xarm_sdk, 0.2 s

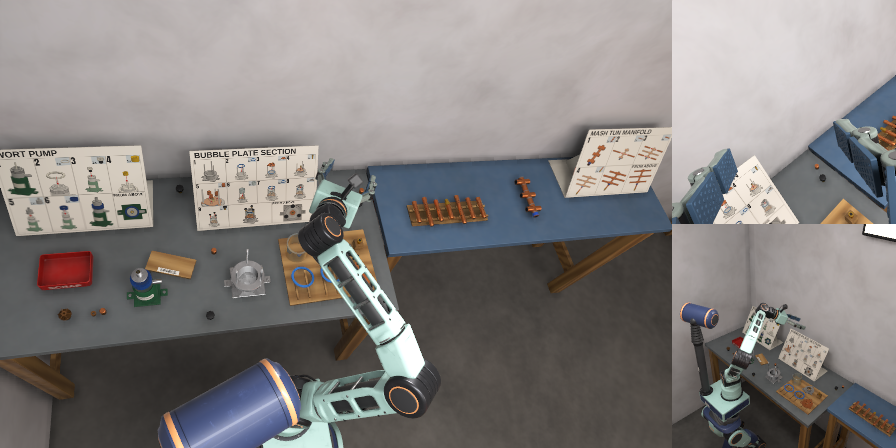R 481 -183 630, 76 -47 -44, -53 -85 0, 95. Base. Camera -142 161 1598, 44 -25 -86, -20 -96 18
arm.set_servo_cartesian([481.5, -183.0, 629.8, 179.9, -64.1, -31.8])
arm.set_gripper_position(583)
base.move(0.0, 0.0, 0.0)

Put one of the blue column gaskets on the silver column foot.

arm.set_servo_cartesian([496.9, -177.1, 558.7, 180.4, -59.9, -31.2])
base.move(0.0, 0.1, 0.0)
